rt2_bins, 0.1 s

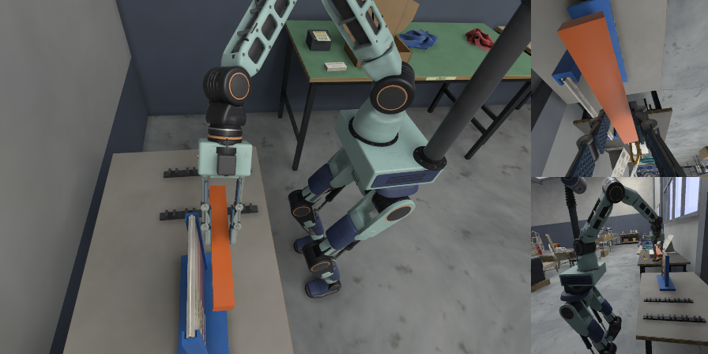R 514 306 312, 13 58 -81, -99 4 -13, 35. Base. Camera 519 610 838, -17 -63 -76, -98 18 7

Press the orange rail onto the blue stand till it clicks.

0 133 137 133 129 127 128 255 128 128 128
